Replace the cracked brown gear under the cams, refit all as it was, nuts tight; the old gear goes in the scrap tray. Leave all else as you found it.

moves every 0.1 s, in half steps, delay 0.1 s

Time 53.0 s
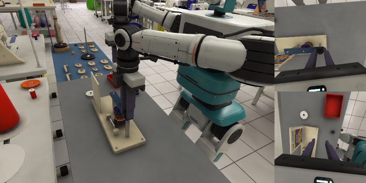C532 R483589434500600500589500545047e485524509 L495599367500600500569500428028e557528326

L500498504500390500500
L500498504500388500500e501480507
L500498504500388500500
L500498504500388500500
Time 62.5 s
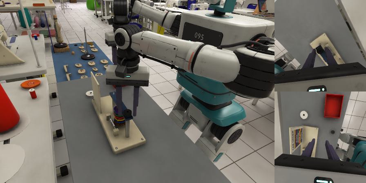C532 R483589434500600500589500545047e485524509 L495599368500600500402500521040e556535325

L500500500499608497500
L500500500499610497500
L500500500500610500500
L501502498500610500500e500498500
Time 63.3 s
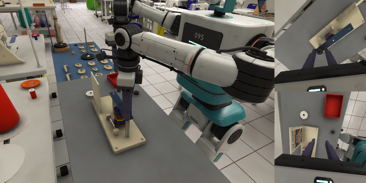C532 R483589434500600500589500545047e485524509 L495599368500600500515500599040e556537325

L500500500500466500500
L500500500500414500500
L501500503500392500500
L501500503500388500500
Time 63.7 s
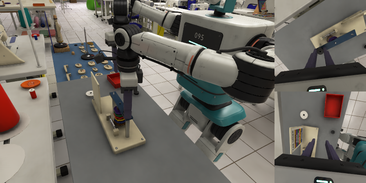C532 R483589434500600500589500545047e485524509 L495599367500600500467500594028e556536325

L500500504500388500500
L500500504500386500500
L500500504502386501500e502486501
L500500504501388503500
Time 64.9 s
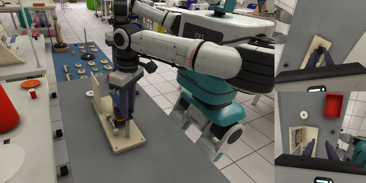C532 R483589434500600500589500545047e485524509 L495599367501600500471500404028e557532326

L498500504498386504500
L498500504499386502500
L498500504499388502500
L498500504499388502500
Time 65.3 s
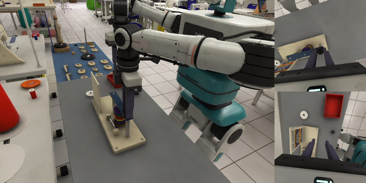C532 R483589434500600500589500545047e485524509 L495599368500600500552500415028e557529326

L498500504500388500500e498482508
L498500504502388501500
L499500502499386502500
L499500502499386502500
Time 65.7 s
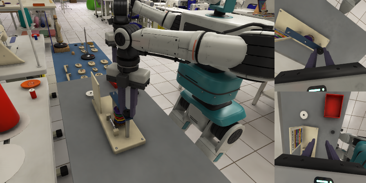C532 R483589434500600500589500545047e485524509 L495599368500600500596500471028e557526327

L499500502501388503500
L499500502501396503500
L499500502499436502500
L499500502500478500500
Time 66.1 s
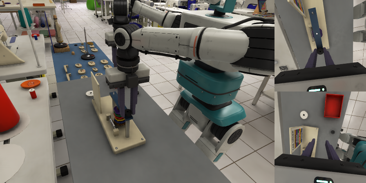C532 R483589434500600500589500545047e485524509 L495599368500600500587500549028e558524328

hold
hold
L499500502500506500512
L499500502500518500500
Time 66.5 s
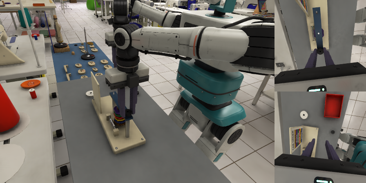C532 R483589434500600500589500545047e485524509 L495599368500600500587500549028e557524328

L499500502500554500500
L500500500500590500500
L500500500500606500500
L501500498500608500500
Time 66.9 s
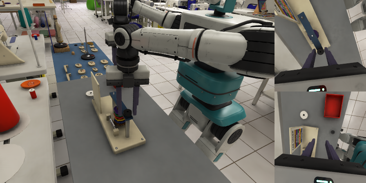C532 R483589434500600500589500545047e485524509 L495599368500600500600500494040e557526327

L501500498500610500500e499508497
L500500500500610500500
L500500500500610500500
L500500500501608498500
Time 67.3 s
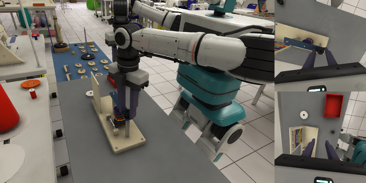C532 R483589434500600500589500545047e485524509 L495599368500600500563500423040e557528326

L500500500499608497500
L500500500500610500500
L500500500500610500500
L500500500500610500500
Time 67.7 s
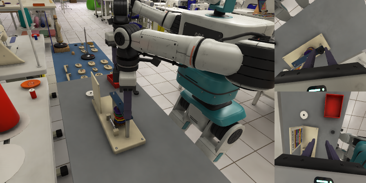C532 R483589434500600500589500545047e485524509 L495599368500600500487500401040e557531326

L500500500500610500500e501504498
L500502500500608500500
L500500500500608500500
L500500500499610497500
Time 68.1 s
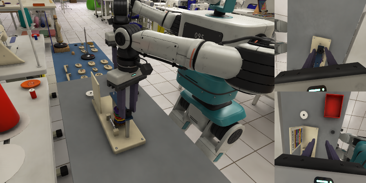C532 R483589434500600500589500545047e485524509 L495599368499600500425500434040e557532325

L500500500499610497500
L500500500500608500500
L500500500500608500500
L500500500501610498500
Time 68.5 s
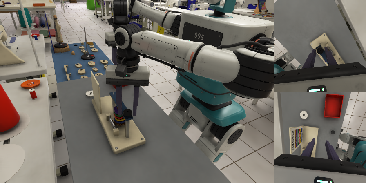C532 R483589434500600500589500545047e485524509 L495599368500600500402500520040e556535325

L500500500501610498500
L500500500500610500500e500500500
L500500500498610499500
L500500500498608499500
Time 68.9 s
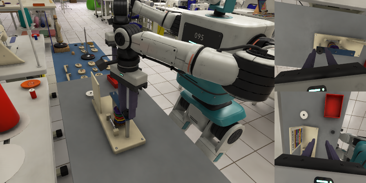C532 R483589434500600500589500545047e485524509 L495599368500600500440500580040e556536325

L500500500500608500500
L500500500501602498460
L500500500500570500500
L500500500500526500500
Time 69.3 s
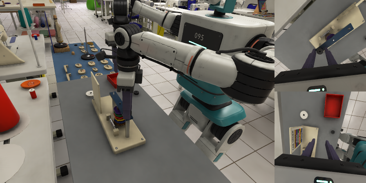C532 R483589434500600500589500545047e485524509 L495599368500600500515500599040e556537325

L500500500500464500500
L500500500500414500500
L500500504500392500500
L500500504500388500500e502488501
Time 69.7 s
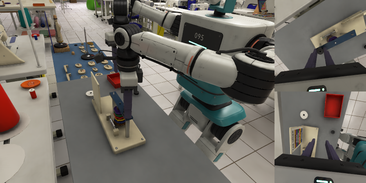C532 R483589434500600500589500545047e485524509 L495599367500600500467500594028e556537325

L500500504501388503500
L500500504499388502500
L500500504500388500500
L500500504502388501500
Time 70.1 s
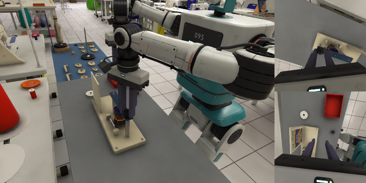C532 R483589434500600500589500545047e485524509 L495599367500600499408501538028e556535325

L500500504501388503500
L500500504501388503500
L500500504501388503500e502486501
L497500505501386503500
